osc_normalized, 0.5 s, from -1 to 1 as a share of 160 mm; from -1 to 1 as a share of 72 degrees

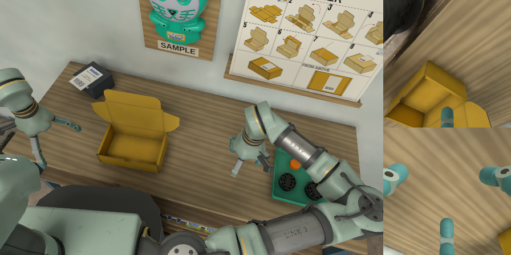R 366 -383 127, 0 0 -100, -3 100 0, 81, tips 0 -53 146, 40 23 146, -41 23 147. L 368 211 176, 0 0 -100, 44 90 0, 142, tips 0 82 147, 70 -41 147, -71 -41 147. Base. Camera -11 -214 884, 54 0 -84, 6 -100 4

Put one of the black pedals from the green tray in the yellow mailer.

[-0.035, -0.711, -0.154, 0.000, 0.000, 0.000, 0.14, 0.000, 0.066, -0.006, -0.063, -0.037, -0.009, 0.074, -0.041, -0.010, 0.000, 0.000, 0.000, -0.003, 0.000, -0.001, -0.99, 0.000, 0.000, 0.000, 0.000, 0.000, 0.000, 0.000, 0.000, 0.000, 0.000, 0.000, 0.000]
